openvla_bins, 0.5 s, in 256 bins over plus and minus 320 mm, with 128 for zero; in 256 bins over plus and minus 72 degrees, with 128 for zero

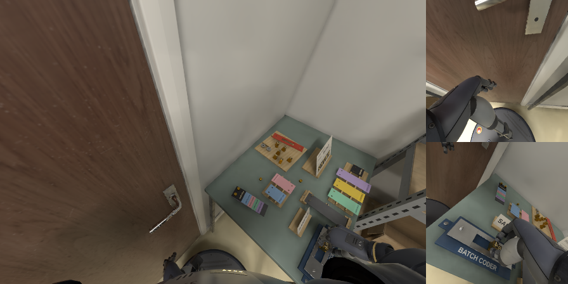R 406 376 537, 0 67 74, -68 -54 49, 2, tips 15 35 124, 16 60 125, 7 44 63, -10 42 56, -22 41 51. L -95 441 545, 29 37 88, 93 13 -35, 96, tips 15 12 123, 21 -106 124, 4 -106 125, -13 -107 122, -28 -104 102. Base. Camera 696, 0 -66 -75

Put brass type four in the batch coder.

129 130 129 131 126 130 0 128 128 128 128 128 128 128 128 128 128 128 128 128 128 128 128 128 128 128 128 128 255 128 128 128 128 128 128 128 128 128 128 128 128 128 128 128 128 128 128
